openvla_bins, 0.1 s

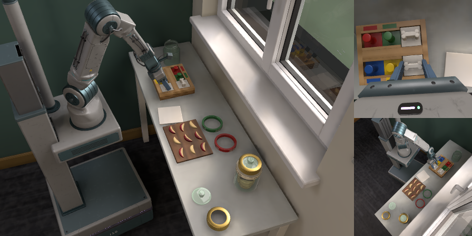R -50 -165 1598, 41 55 73, 30 68 -67, 47. Base. Camera 1079, -1 -70 -71

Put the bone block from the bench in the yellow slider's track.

128 128 128 128 128 128 144 128 128 128
